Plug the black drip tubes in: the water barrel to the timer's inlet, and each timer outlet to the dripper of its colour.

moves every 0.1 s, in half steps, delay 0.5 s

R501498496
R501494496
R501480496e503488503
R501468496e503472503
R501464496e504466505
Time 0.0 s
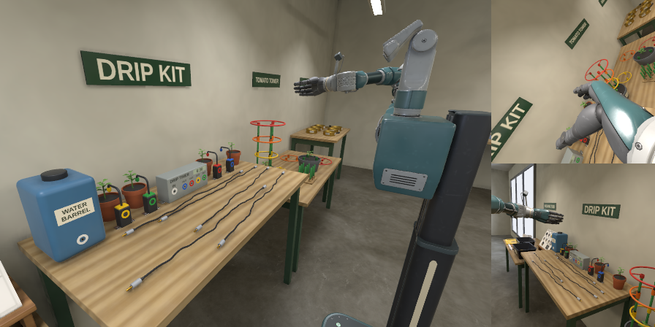C518 R558497532403511520521506598096t515488623i521606624m504606625r487607622l472604602e676488522

R499474496e503478503
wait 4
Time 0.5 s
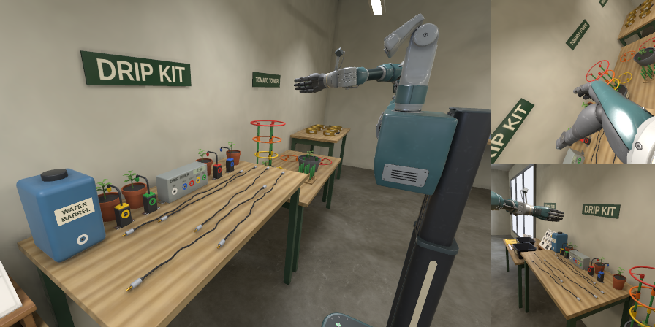C518 R558492532403511520521506598096t515488623i521606624m504606625r487607622l472604602e676482522

R501498496
Ri499500500m500496500
Ri497500500m500476497r500484501l500495502
Ri496500500m501450480r500456492l502471507
Ri495500500m502446456r502438465l506442491
Rm502467457r503454448l507442463
Rm501488475l505469455
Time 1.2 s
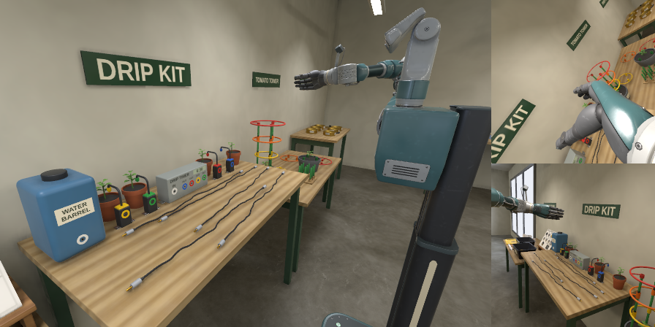C518 R558490532403511520521506598096t515488623i521606624m504606625r487607622l472604602e676481522

Rr501497481l501494468
Rm500499495
Rr500500496l500500495
hold
hold
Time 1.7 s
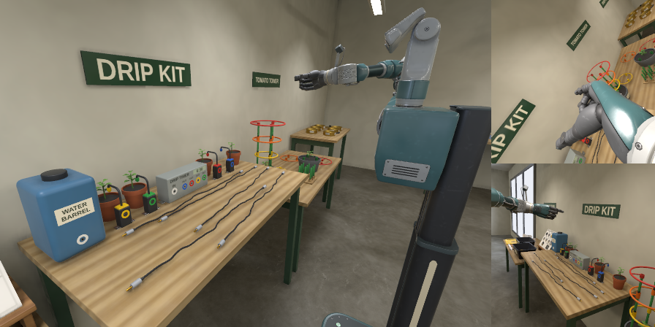C518 R558490532403511520521506598072t515488623i515605624m506545581r490540579l479539581e676481522

R501500496
R499504496498498501500
R496512495491496498500
R490522493483492499500
R484532488475488499500
